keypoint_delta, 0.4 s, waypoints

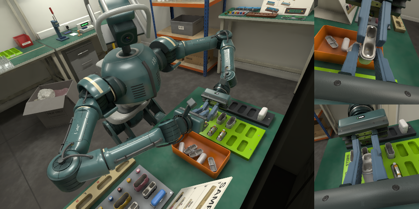R 108 493 520, 64 34 69, 74 -2 -68, 17. L 114 527 527, -64 32 -70, -73 2 68, 27. Base. Camera 643, -10 63 77, 99 15 0

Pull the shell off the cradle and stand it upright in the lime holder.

R500499500512500489487501512 L499494499495508508509508496 B500500500
